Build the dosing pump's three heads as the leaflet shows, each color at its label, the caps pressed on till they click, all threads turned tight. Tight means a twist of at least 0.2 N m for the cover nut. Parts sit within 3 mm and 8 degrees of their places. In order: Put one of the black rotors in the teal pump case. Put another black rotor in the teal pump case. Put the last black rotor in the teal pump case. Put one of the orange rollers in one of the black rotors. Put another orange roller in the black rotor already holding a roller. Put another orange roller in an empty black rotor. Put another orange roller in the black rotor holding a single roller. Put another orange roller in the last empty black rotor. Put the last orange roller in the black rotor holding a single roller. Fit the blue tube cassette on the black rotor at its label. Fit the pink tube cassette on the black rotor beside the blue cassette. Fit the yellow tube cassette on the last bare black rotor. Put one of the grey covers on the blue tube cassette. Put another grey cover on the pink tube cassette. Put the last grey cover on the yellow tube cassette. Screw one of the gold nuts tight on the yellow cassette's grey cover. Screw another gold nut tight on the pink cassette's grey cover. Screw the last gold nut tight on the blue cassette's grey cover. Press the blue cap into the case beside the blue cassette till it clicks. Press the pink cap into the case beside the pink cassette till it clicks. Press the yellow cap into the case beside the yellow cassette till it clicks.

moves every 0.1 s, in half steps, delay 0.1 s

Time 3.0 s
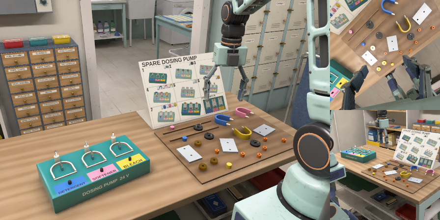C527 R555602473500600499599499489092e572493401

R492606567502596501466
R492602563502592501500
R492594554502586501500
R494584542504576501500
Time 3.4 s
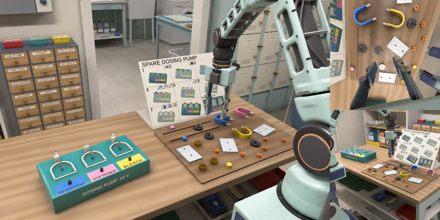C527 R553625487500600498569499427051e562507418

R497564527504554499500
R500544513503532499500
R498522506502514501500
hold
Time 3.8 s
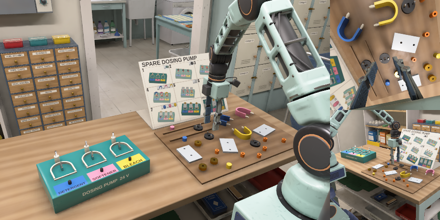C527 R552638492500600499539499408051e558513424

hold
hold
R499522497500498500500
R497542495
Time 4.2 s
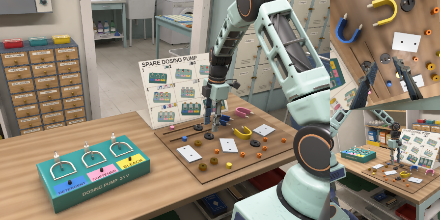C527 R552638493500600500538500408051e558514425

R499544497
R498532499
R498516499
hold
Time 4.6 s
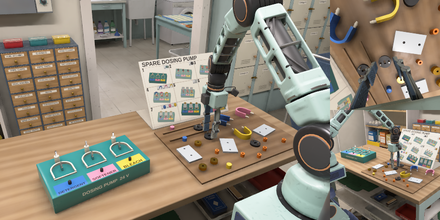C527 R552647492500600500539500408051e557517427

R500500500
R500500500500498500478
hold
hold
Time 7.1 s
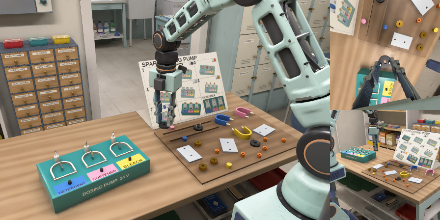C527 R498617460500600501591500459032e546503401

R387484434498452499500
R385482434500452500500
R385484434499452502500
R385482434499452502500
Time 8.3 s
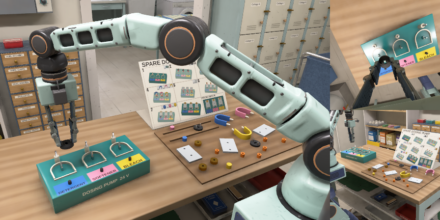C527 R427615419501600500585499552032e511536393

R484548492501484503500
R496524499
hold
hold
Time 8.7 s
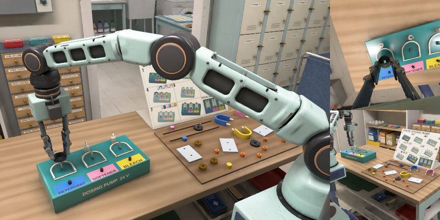C527 R425621418500600500581500558032e509539393

R500500500
R500502500
R499514502500498500500
R499526504500496500500
R497526503
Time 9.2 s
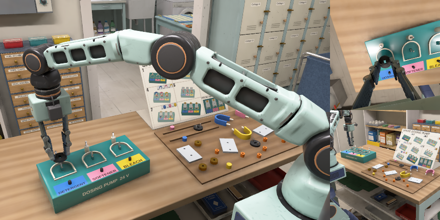C527 R425623418500600500581500559032e509540393

R499520502
R500518500
R500522500
R500520500
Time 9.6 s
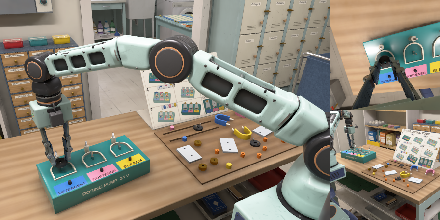C527 R425628419500600500580500560032e508542394

R500518500
R500514500
R500514500
R500510500
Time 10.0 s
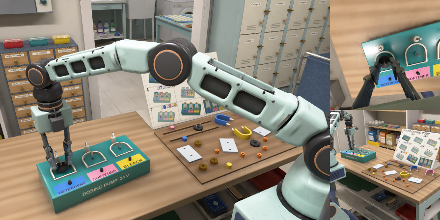C527 R425632419500600500580500560032e508543394

R500508500
hold
hold
hold
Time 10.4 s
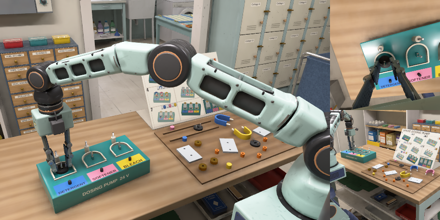C527 R425633419500600500580500560032e507544394

R500500500500500500513
hold
hold
hold
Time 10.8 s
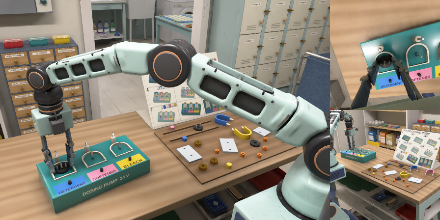C527 R425633419500600500580500560045e507544394

hold
hold
R502470501
R507440504500500500506
R532424524500498500500
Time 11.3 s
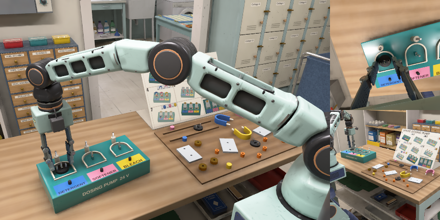C527 R426627419500600500580500560048e509540394

R562432546
R587454567
R599482576500498500500
R604502579
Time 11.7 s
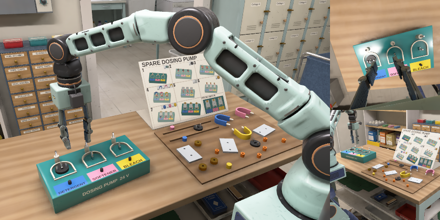C527 R442617432499600500579500561051e521523399

R606508580499498497500
R606510580499498497500
R604510579500498500500
R602510579500496500500
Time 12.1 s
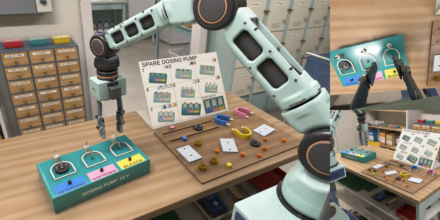C527 R465619450499600500578501562051e534514406

R604510579
R602510579501498498500
R606510580501498498500
R604510579501498498500
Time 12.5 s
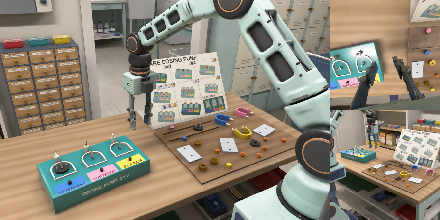C527 R488621467499600500577501564051e545511413

R602510579501498498500
R602510579500498500500
R605512582500498500500
R603510581
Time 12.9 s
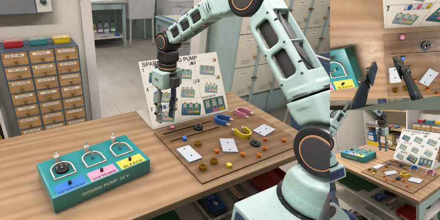C527 R511623485499600500576501565051e555512421

R604512579501498498500
R604518579
R597528575500498500500
R582544564502498501500
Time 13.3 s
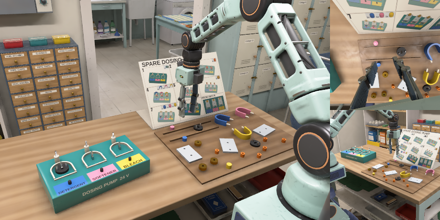C527 R533627502500600499575501566051e564518431

R561556546503498499500
R534556524503498499500
R513546511
R501524503
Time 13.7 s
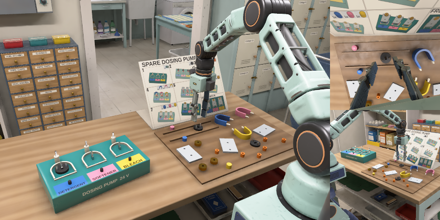C527 R542639509500600500574500567051e568525437

hold
hold
hold
hold
R500518500
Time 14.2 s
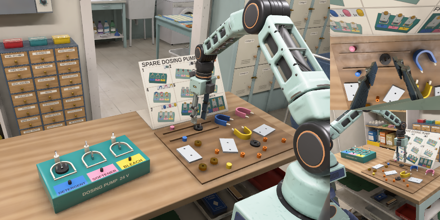C527 R542640509500600500574500567051e567525437

R503534499
R503536499
R502524501
R500514500
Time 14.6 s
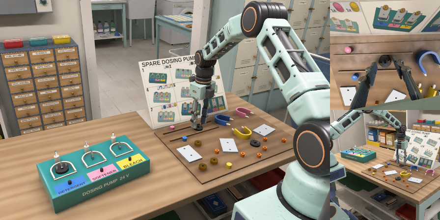C527 R542646509500600500574500567051e567528439

hold
hold
R500498500500500500477
hold
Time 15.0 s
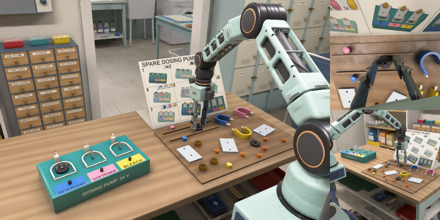C527 R542647509500600500574500567051e567528439

R500500500
hold
hold
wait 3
R498470499
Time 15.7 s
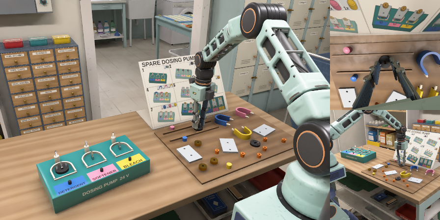C527 R542647509500600500574500567032e567528439

R493438496
R467418474500502500500
R438420452
R413436433498502499500
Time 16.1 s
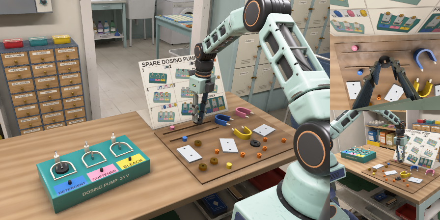C527 R537634505499600501575500567032e565519432

R404458423498502499500
R396474421498504499500
R395478418
R397480419498502499500
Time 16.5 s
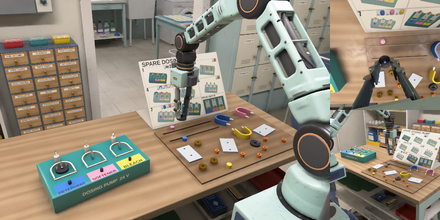C527 R516624488500600501576500565032e556512421

R395478418498504499500
R395478418
R394480420499504502500
R394480420499504502500
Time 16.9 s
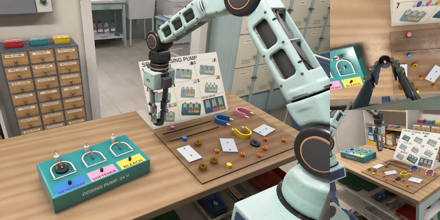C527 R493620470501600500577499563032e546510413

R393480417500504500500
R397480419
R394480420499502502500
R394484420499504502500
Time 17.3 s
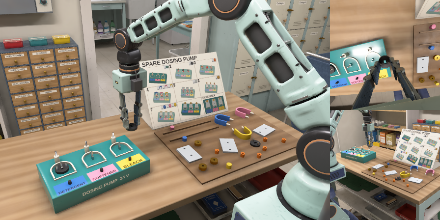C527 R470615452501600500579499561032e535513405

R396494421
R412518430500502500500
R431540447
R460548469499502502500
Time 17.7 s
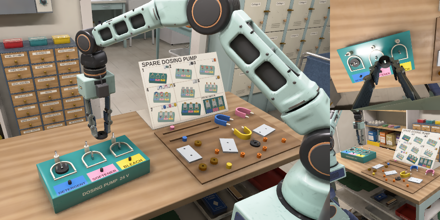C527 R449617436501600500580499559032e523521400

R481544487
R496524499
R500506500
hold
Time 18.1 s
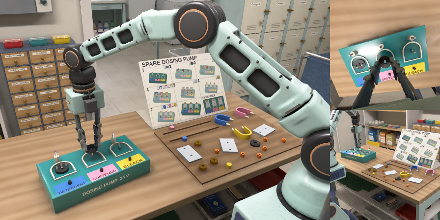C527 R445624433500600500581500559032e521524400

hold
R500504500
R501510503
R501514503
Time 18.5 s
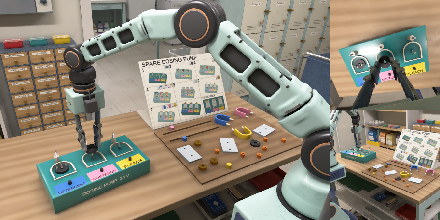C527 R445624433500600500581500559032e521524400

R500516500
R500520500
R500522500
R500520500
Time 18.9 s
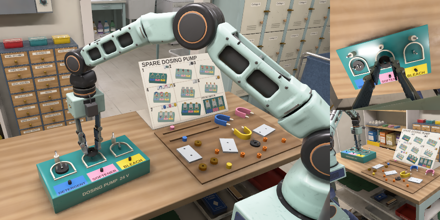C527 R445628433500600500581500559032e520526400

R500516500
R500514500
R500514500
R500510500
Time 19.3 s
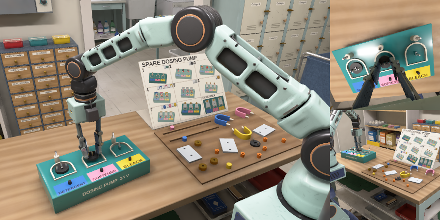C527 R445632433500600500581500559032e519527401

R500506500
hold
hold
R500500500
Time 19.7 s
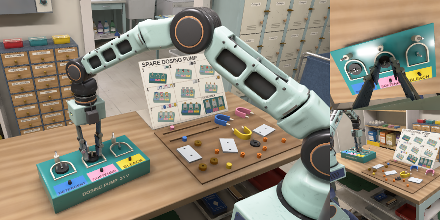C527 R445633433500600500581500559032e519528401

hold
R500500500500500500513
hold
hold
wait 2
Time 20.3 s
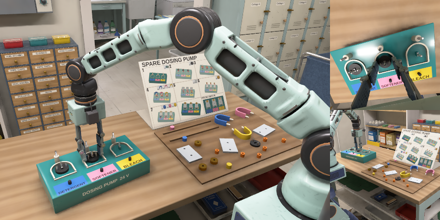C527 R445633433500600500581500559045e519528401

hold
R502470501500502500500
R511438504500506500493
R546424513500514500500
R584436526500524500500
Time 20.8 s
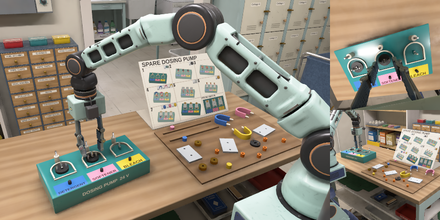C527 R447624434500600500583500556043e524521400

R612462536500530500500
R628488539498534499500
R632506540498538499500
R630512540499540497500
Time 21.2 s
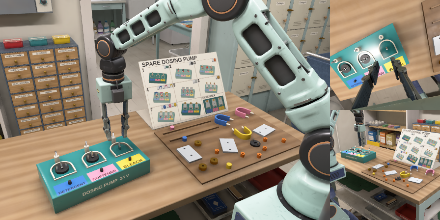C527 R472618442499600500594501535038e540506399

R632514540499542497500
R632514540501544498500
R632512540501544498500
R632512540499546497500
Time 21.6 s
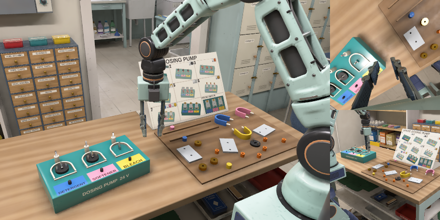C527 R501621451499600500600501504038e552499399

R631512542499548497500
R631512542501546498500
R632512540501546498500
R630512540500546500500
